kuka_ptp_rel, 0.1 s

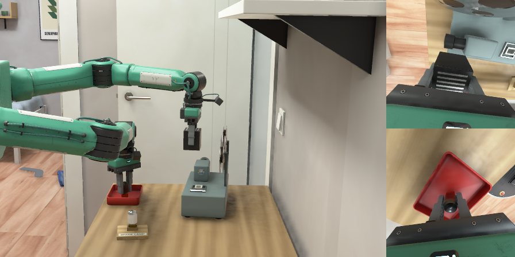R joints 76 -14 -97 69 -102 83 -43, 496 232 835, 0 -1 -100, -78 -62 0, 26. L joints 96 34 -98 66 -84 88 -161, 739 277 1001, -1 0 -100, -23 -97 0, 58. Torso joints 631. Base. Camera 531 -1445 1414, 12 97 -21, 99 -12 1

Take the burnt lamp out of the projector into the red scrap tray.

R: GRIP(0.4)
L: GRIP(47.6)
